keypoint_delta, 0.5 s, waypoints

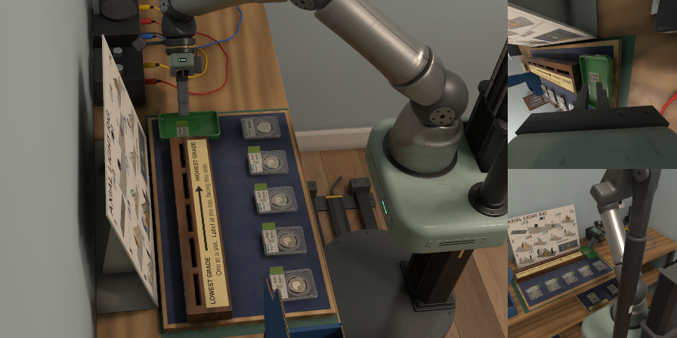R -70 1164 1137, 10 74 -66, -11 67 74, 14. Camera 2043, 5 76 64, 100 -7 0

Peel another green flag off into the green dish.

R581478467502500500502500500
